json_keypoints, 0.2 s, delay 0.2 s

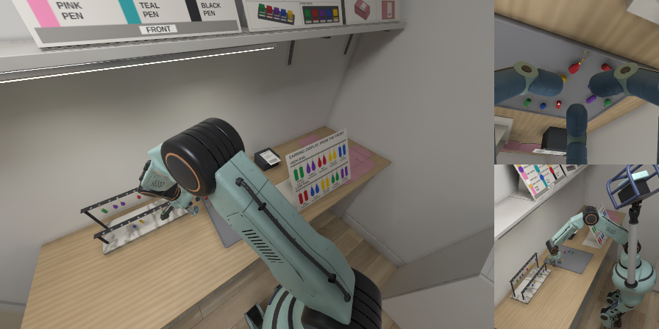R 508 148 101, 11 -37 -92, 98 -10 16, 24, tips 0 -20 133, 17 10 133, -17 10 133. Base. Camera 42 167 739, 61 -38 -70, -53 -85 0
{"arm": {"points": [495.2, 192.6, 211.2, 486.5, 149.9, 97.3, 529.7, 145.5, 104.1], "thumb": [0.0, -20.5, 132.7], "index": [17.0, 10.2, 133.0], "middle": [-16.9, 10.0, 132.8]}, "base": [0.0, 0.0, 0.000]}

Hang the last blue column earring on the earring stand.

{"arm": {"points": [523.0, 150.5, 210.0, 510.0, 130.2, 90.4, 540.4, 100.0, 100.4], "thumb": [0.0, -20.4, 132.7], "index": [16.8, 10.2, 133.1], "middle": [-17.1, 10.2, 132.9]}, "base": [0.1, 0.0, 0.000]}
